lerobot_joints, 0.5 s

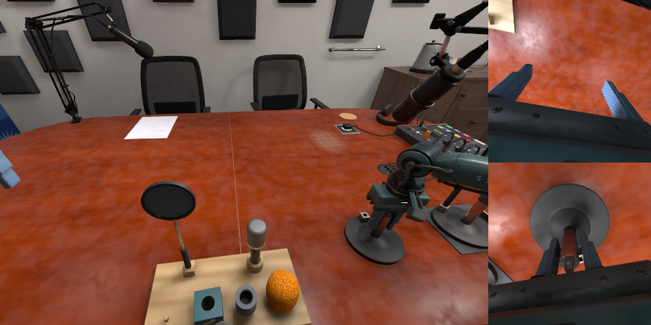R joints 92 71 -107 97 -91 75 -145, 438 -403 70, 0 0 -100, 14 99 0, 31. L joints 132 72 -111 100 -74 107 -152, 401 399 313, 0 0 -100, 0 100 0, 110. Torso joints 333. Base. Camera 117 -8 527, 81 -7 -58, -9 -100 0
{"right_j1.pos": 92.0, "right_j2.pos": 70.6, "right_j3.pos": -107.0, "right_j4.pos": 97.3, "right_j5.pos": -91.2, "right_j6.pos": 74.9, "right_j7.pos": -145.4, "right_grip.pos": 28, "left_j1.pos": 131.8, "left_j2.pos": 71.6, "left_j3.pos": -110.7, "left_j4.pos": 100.0, "left_j5.pos": -74.1, "left_j6.pos": 106.8, "left_j7.pos": -151.6, "left_grip.pos": 100, "t1.pos": 333.0, "forward.pos": 0.0, "left.pos": 0.0, "turn_left.pos": 0.0}

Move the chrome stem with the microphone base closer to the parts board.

{"right_j1.pos": 92.0, "right_j2.pos": 70.6, "right_j3.pos": -107.0, "right_j4.pos": 97.3, "right_j5.pos": -91.2, "right_j6.pos": 74.9, "right_j7.pos": -145.4, "right_grip.pos": 0, "left_j1.pos": 131.8, "left_j2.pos": 71.6, "left_j3.pos": -110.6, "left_j4.pos": 100.0, "left_j5.pos": -74.1, "left_j6.pos": 106.8, "left_j7.pos": -151.6, "left_grip.pos": 100, "t1.pos": 332.9, "forward.pos": -0.1, "left.pos": 0.0, "turn_left.pos": 0.0}
